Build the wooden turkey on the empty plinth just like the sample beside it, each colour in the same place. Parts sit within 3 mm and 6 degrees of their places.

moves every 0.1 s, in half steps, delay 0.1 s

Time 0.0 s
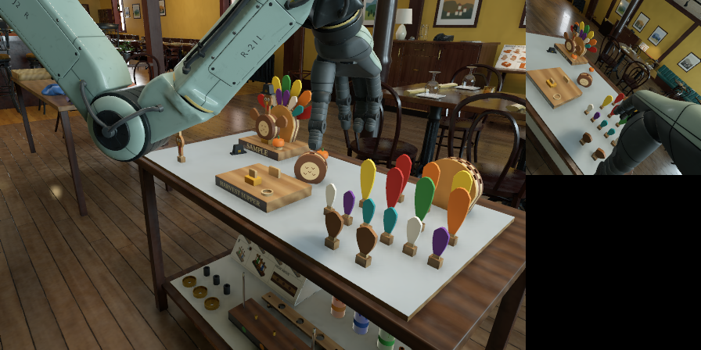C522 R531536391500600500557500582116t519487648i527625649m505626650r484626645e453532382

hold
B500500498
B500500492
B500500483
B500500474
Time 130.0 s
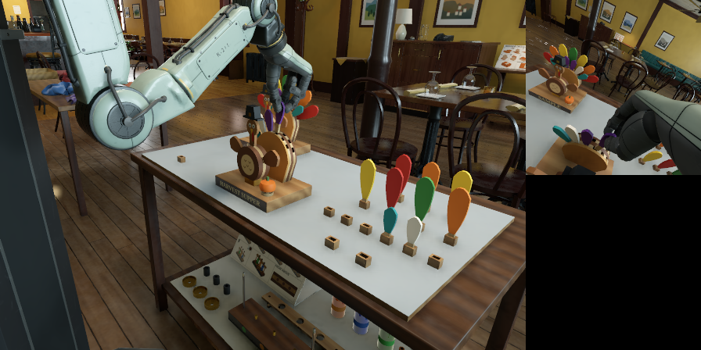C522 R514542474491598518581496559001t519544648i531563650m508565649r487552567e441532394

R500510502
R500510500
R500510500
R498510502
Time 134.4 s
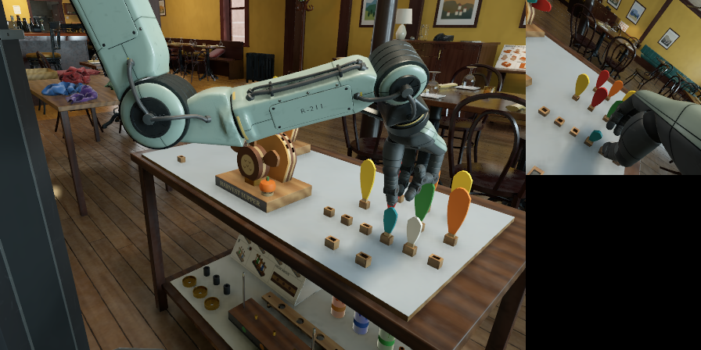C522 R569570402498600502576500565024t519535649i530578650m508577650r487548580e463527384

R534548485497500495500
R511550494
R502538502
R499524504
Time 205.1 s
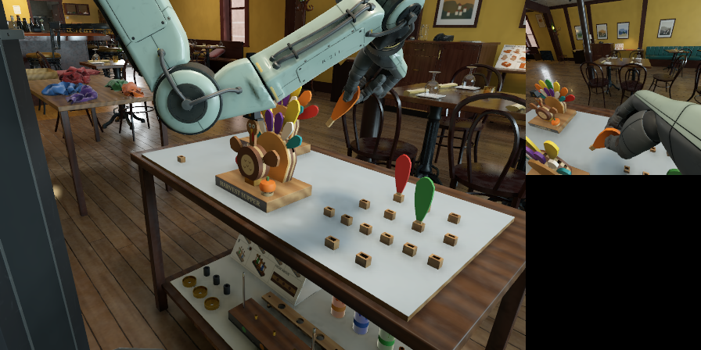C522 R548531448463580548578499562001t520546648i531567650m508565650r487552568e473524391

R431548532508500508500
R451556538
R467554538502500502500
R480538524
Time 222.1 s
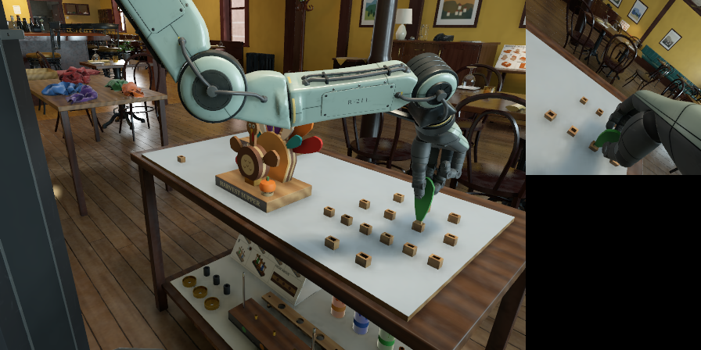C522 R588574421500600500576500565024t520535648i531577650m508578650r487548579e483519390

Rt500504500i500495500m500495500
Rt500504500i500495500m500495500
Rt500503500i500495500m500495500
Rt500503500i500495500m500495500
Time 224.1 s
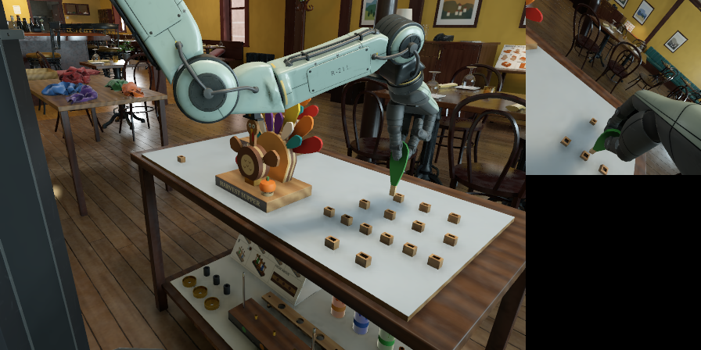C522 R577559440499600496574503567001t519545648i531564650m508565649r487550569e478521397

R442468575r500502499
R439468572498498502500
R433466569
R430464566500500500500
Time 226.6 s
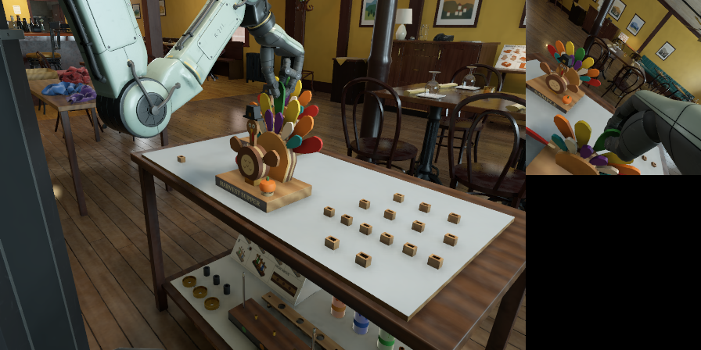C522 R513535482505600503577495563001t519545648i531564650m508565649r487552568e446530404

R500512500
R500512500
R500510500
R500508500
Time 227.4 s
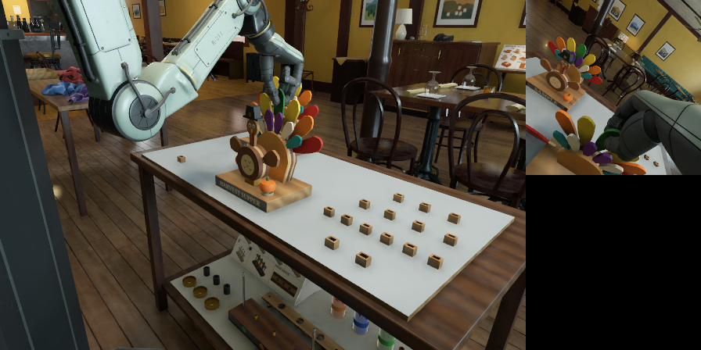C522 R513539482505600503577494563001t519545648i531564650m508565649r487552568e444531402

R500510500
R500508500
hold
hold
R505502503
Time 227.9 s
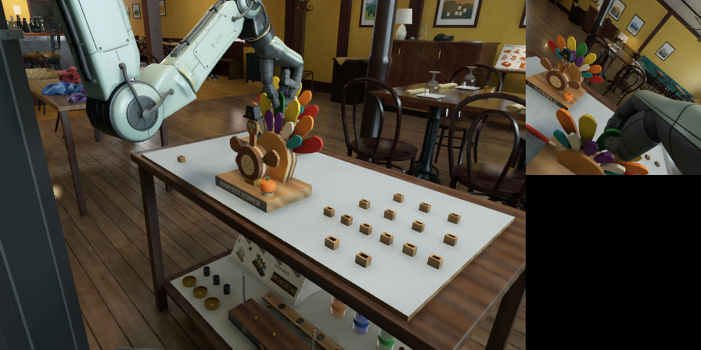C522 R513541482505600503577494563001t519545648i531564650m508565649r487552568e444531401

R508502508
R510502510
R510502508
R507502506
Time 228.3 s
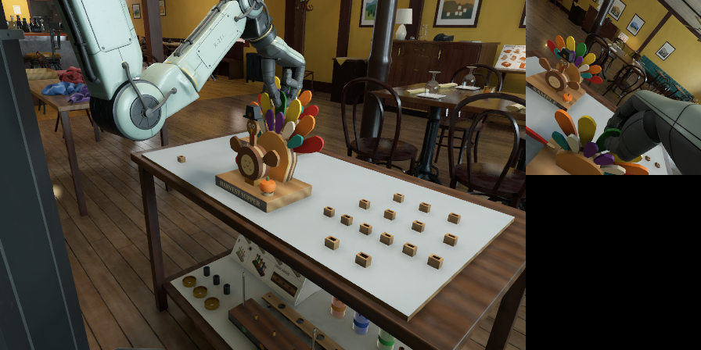C522 R514541483505600503577495563001t519545648i531564650m508565649r487552568e445530402

hold
R498502498
R493502494
R492502492
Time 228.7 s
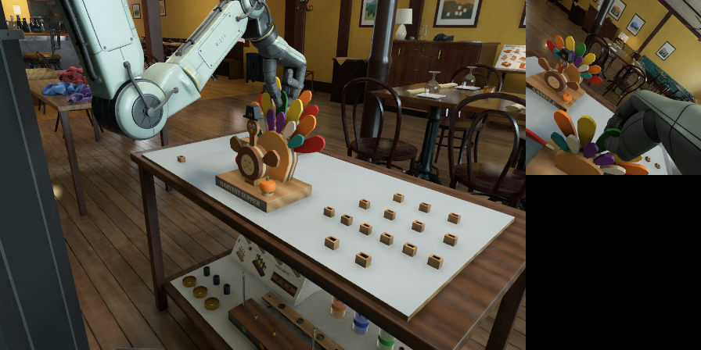C522 R515541484505600503577495563001t519545648i531564650m508565649r487552568e445530403

R490502492
hold
hold
R500502500
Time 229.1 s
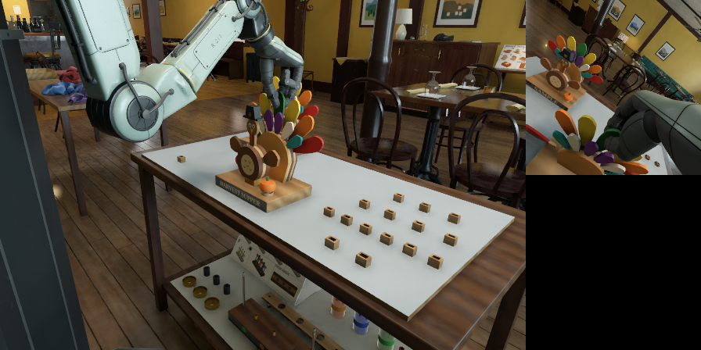C522 R513541482505600503577494563001t519545648i531564650m508565649r487552568e444531401

hold
Rt501513496i499494498m499494498
Rt500504499i500498499m500498499
R500500500t500499500i499500500m500500499
Ri500501500m500501500
Ri500501500m500501500
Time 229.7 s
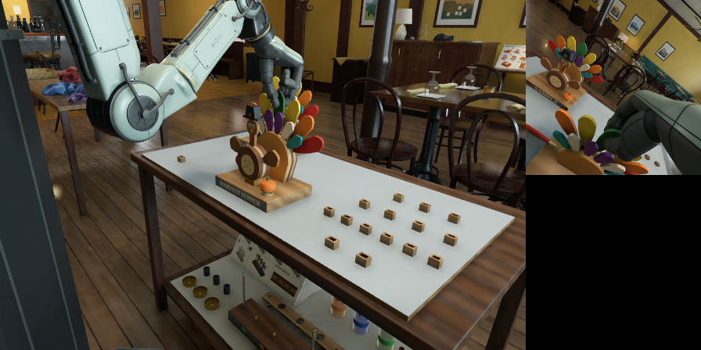C522 R513541482505600503577494563004t519543648i531565650m508566650r487552568e444531401

Rt500499500i500501500m500501500
Rt500497500i500503500m500503500
Rt500493500i500509500m500508500r500498503
R500498500t500491500i500511500m500510500r500497507
R500490500t500494500r500497508
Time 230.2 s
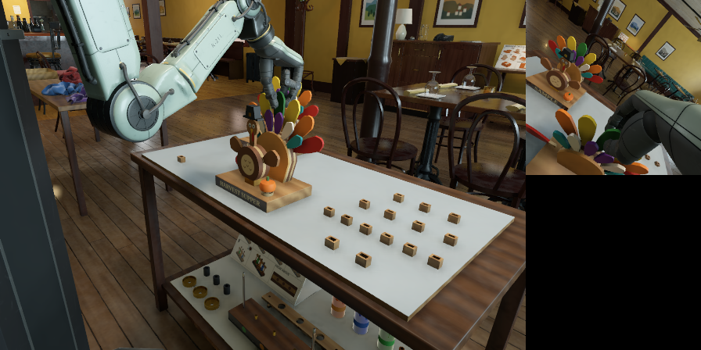C522 R513541482505600503577494563015t519538648i531572650m508572650r487551569e444531401

R500478500t501498500r500499507
R498460502r500499505
R494446507498502500500
R485450523490504498500r500500502
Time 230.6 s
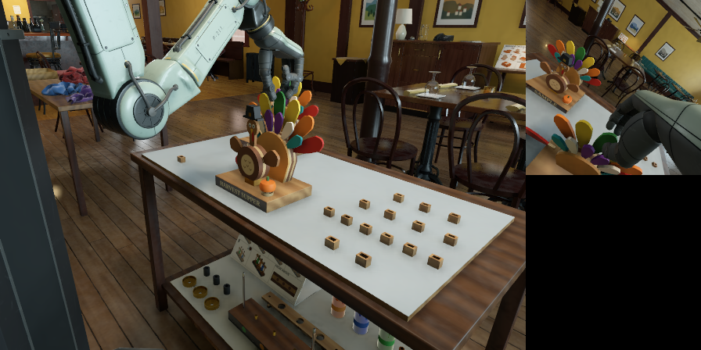C522 R513534482505600503578494563025t520534648i531577650m508577650r487548578e445530403

R470466543480504496500
R456488562473506494500
R446508576467508493500
R441526579465508492500
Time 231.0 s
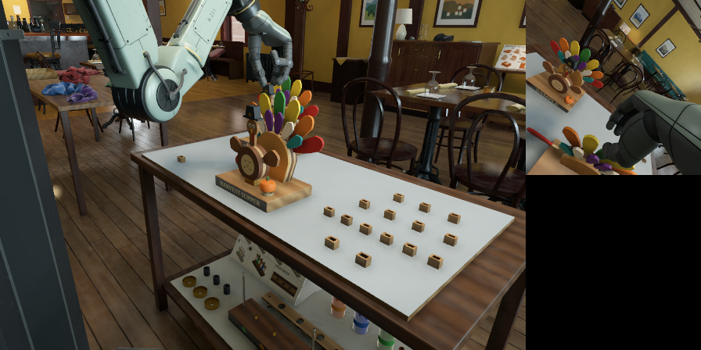C522 R505529492508599487580501560024t520534648i531578650m508577650r487549580e449526417

R443540573467508493500
R451554565471506494500
R459564556475504494500
R464574549480504496500
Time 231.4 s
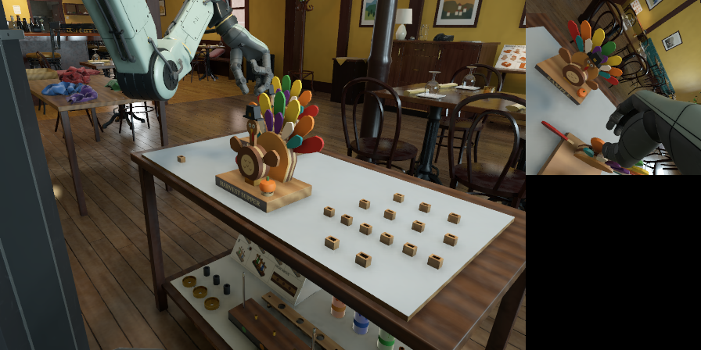C522 R493539507512591462584511553024t520534648i531578650m508577650r487549580e445520434

R468586542484504497500
R474594533486504497500
R480600524490502498500
R488600518494502499500
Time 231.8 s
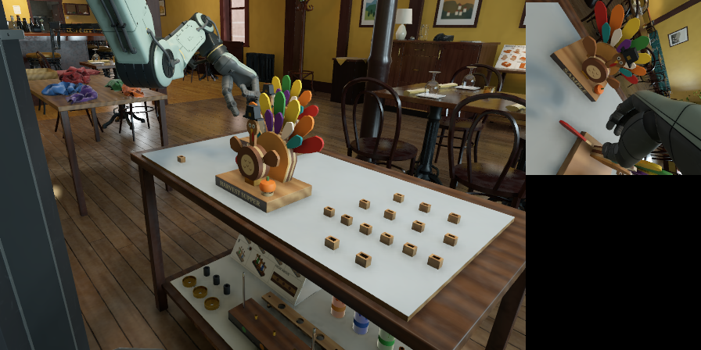C522 R487558515513585449586516548024t520534648i531578650m508577650r487549580e441515442

R491600512498500500500
R494582507500500500500
R498558502
R502530500
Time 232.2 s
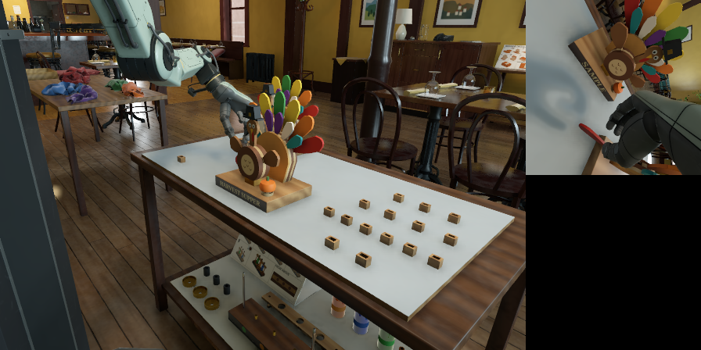C522 R485577518514582445587517547024t520534648i531578650m508577650r487549580e440512447

R502510498
hold
hold
R500508500t500501500i500499500m500499500
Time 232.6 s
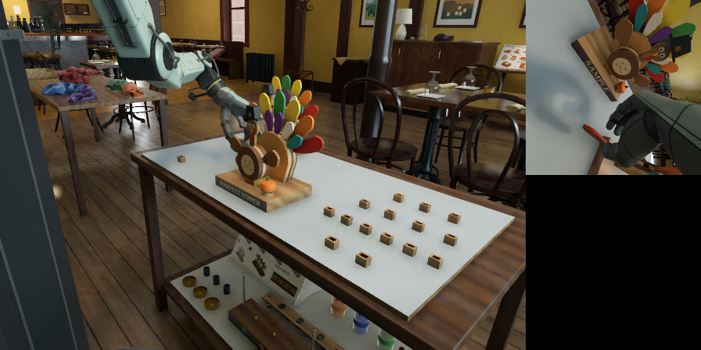C522 R485579518514583446587516547024t520534648i531578650m508577650r487549580e441512447

R502518500t500502500i500498500
R502530500498500498500t500507499i500495499m500497499r500500498
R502542500t500499500i500500499m501500500r500499500
R500546498t500499501i500501500r500500501
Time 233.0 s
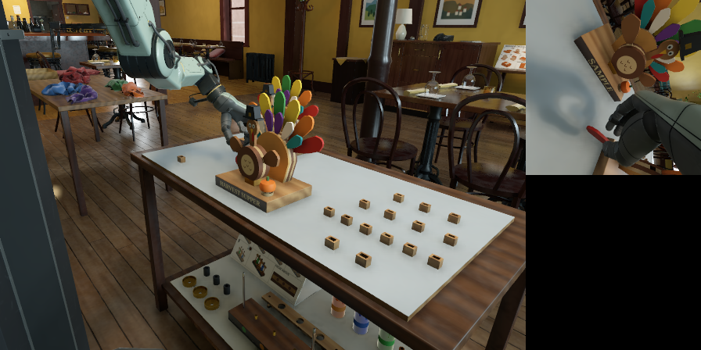C522 R485585518514583445587516547018t520538648i531574650m508575649r487549579e441511448

R500544498m500501501r500500501
R500532500
R500520500
R500510502
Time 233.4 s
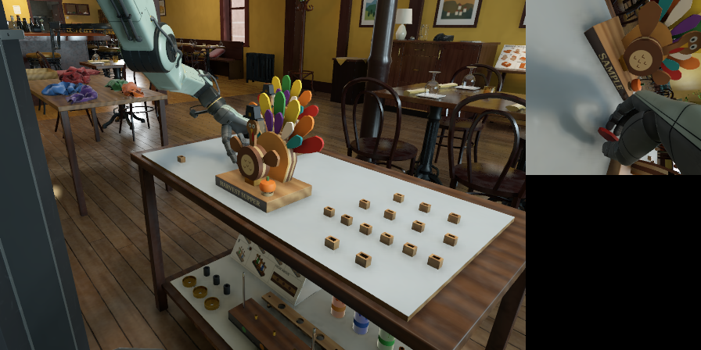C522 R485593517515582445587516547022t520536649i531576650m508577650r487548580e441508452

hold
R498502500i500501500
hold
hold
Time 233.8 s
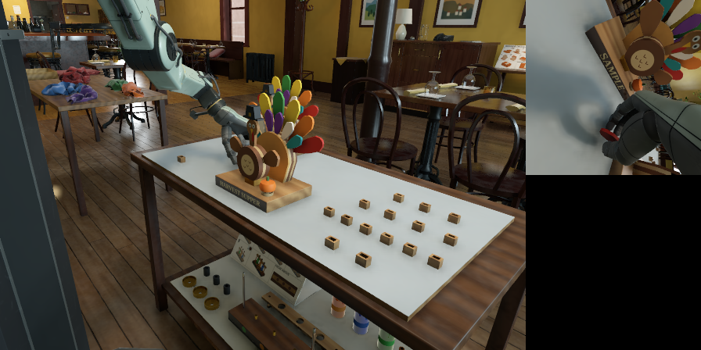C522 R485594518515583446587515547022t520536649i530576650m508576650r487548580e441508452

Ri501502501
hold
Rt500503500i501500501m500498500
Rt500506500i500496500m500494500
Rt500506500i500495500
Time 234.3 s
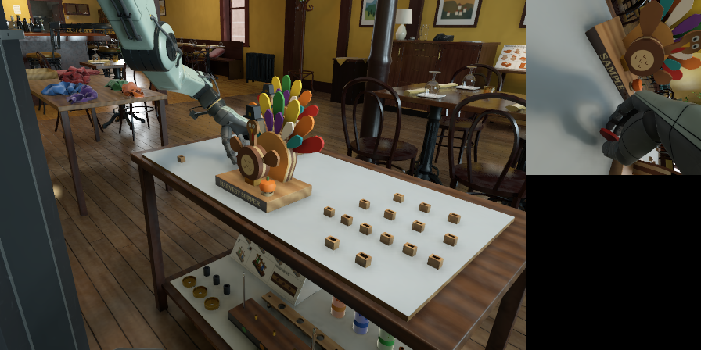C522 R485594518515583446587515547021t520536649i530576650m508576650r487548580e441508452

Rt500506500i500494500m500494500
Rt500505500i500494500m500494500
Rt500505500i500493500m500494500
Rt500506499i500493499m500494499
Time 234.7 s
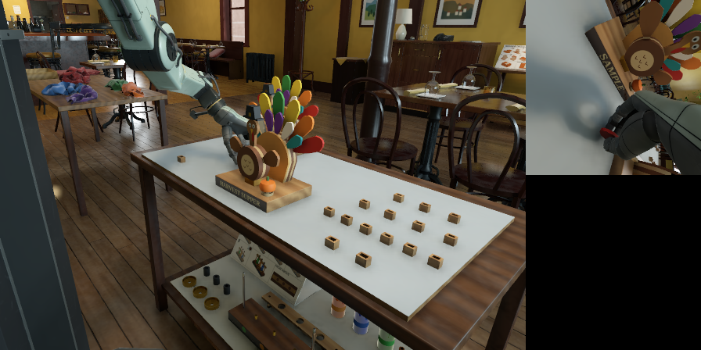C522 R485594518515583446587515547007t520544649i530570651m508568650r487548580e441508452

Rt500502499i500496499m500498499
Rt500509497i499495498m500496498r500500499
Rt501516494i499493497m499493496r500500496
Rt502521492i498490496m499491495
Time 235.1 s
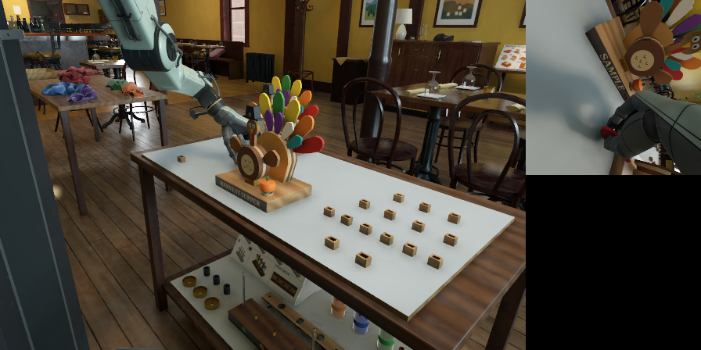C522 R485594518515583446587515547003t520545649i531567651m508566650r487548580e441508452

Rr500500496
Rt502519493m499490495r500500497
Rt501513496i499493498m499493497r500500497
Rr500500497
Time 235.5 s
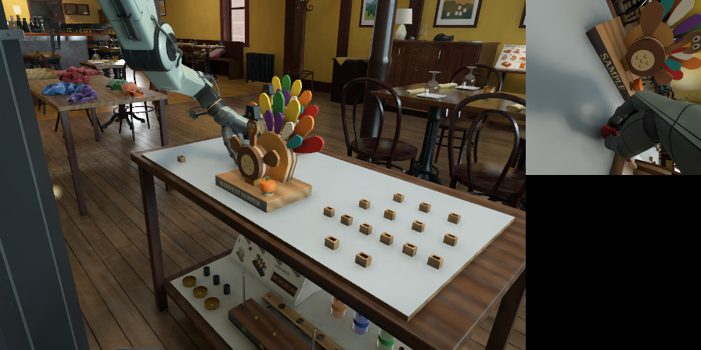C522 R485594518515583446587516547001t520546648i530567650m508565650r487548575e441508452

R500496500r500501497
R500492500t502516495i499492497m499492496r500501497
R500484500t502514495i499493497m500493496r500501497
R500480498
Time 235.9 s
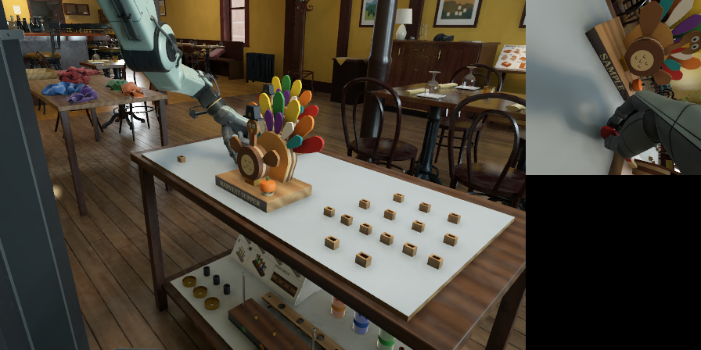C522 R485593518515583446587516547001t520546649i531566650m508566650r487549571e441508452

R500482500r500501498
R500490500
hold
R500498500r500501499
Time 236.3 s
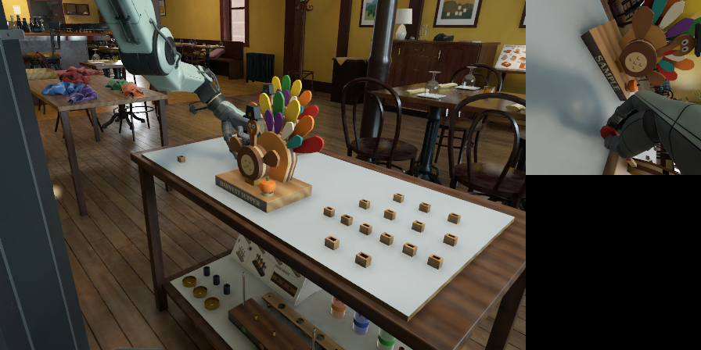C522 R485590518514583446587516547001t520546648i531566650m509566650r487550568e441510450

hold
hold
hold
R500492500e500492500
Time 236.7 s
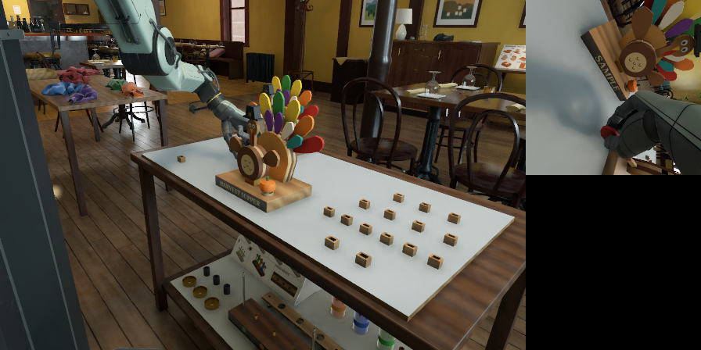C522 R485590518515583446587516547001t520546648i531566650m509566650r487551567e441510450

R500480500e500480500
R500468500e500466500
R500458498e500460500
R500448498e501460496
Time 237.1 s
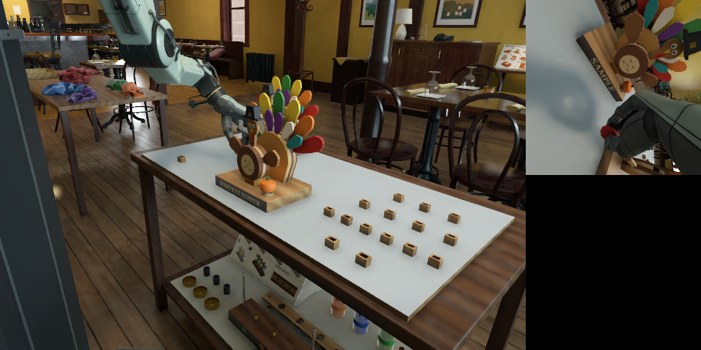C522 R485584518515583446587516547001t520546648i531566650m509566650r487551567e441506450

R500450500e500460498
R500458500e500460500
R500462500e500460502
R500460500e500460502
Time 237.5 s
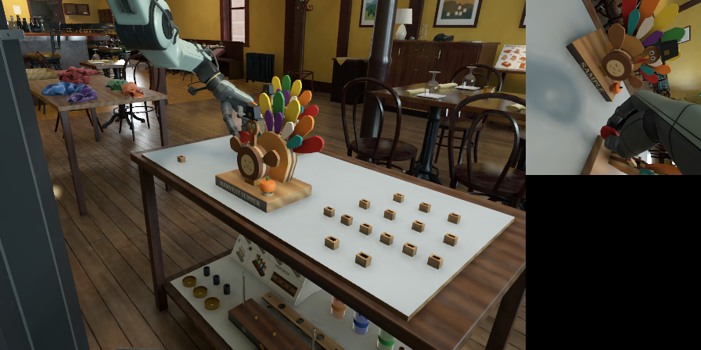C522 R485574518514583446587516547001t520546648i531566650m509566650r487551567e441497449

R500458500e500460500
R500460500e500460500
R500462500e500460502
R500460500e500460500
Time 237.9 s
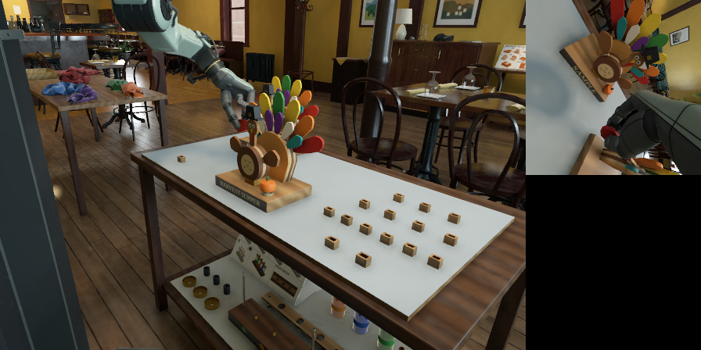C522 R485564518515583446587516547001t520546648i531566650m509566650r487551567e441488449

R500462500e500460500
R500464500e500460502
R500470500e501458504
R500480500t503514496e501466504
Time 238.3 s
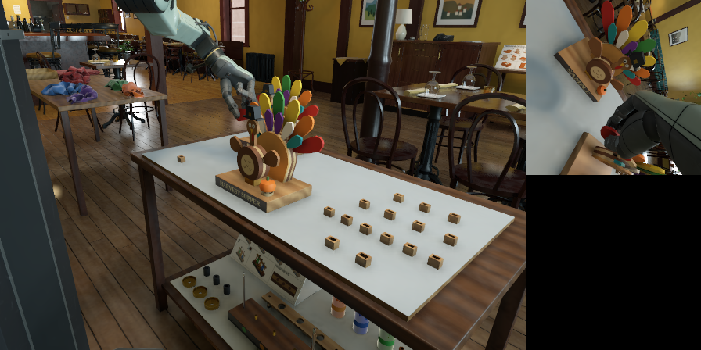C522 R485556518515583446587516547001t520546648i531567650m509566650r487551567e441479450

Re500484502
hold
hold
hold
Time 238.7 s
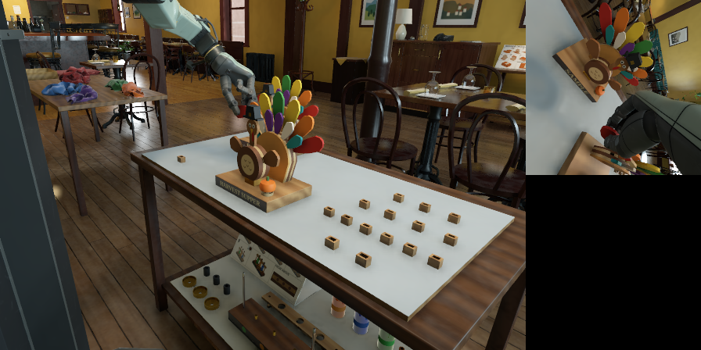C522 R485555518515583446587516547001t521546649i532567650m509566650r487551567e441474450

R500484498
R500466498
R506452493504500501500
R509444486505498503500t503515495i497492497m499492497
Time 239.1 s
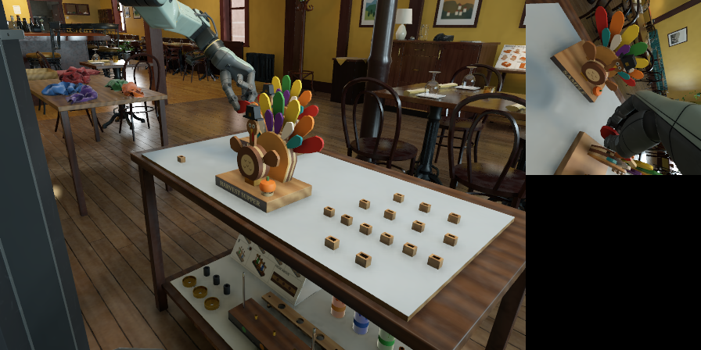C522 R485550518515583446587515547001t521546649i532567650m509566650r487551567e441476449

R513444480509498506500t503518494i497490497m498491496
R518448473513500507500t503519493i497489496m498490495
R524454466515500507500
R527456463519500508500
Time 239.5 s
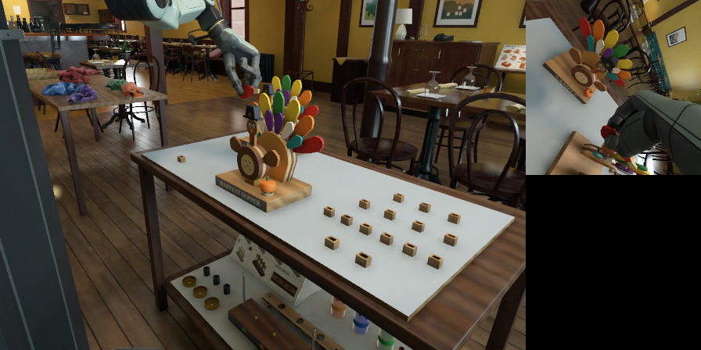C522 R489538513511588454586515549001t520547649i530567650m508566650r487551567e441483438

R530454457520500511500
R531452454522498511500
R536450449526498514500
R539450443529500517500
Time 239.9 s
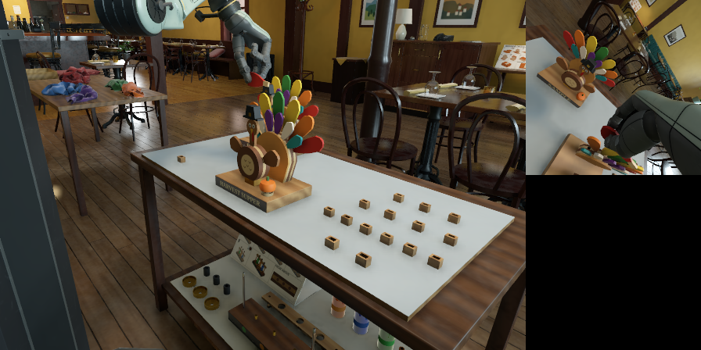C522 R495528504504596471584513553000t520547649i530567650m507565650r487551567e443489424

R542458440529500517500
R544468440530498515500
R544476442530498515500
R542480442529498517500
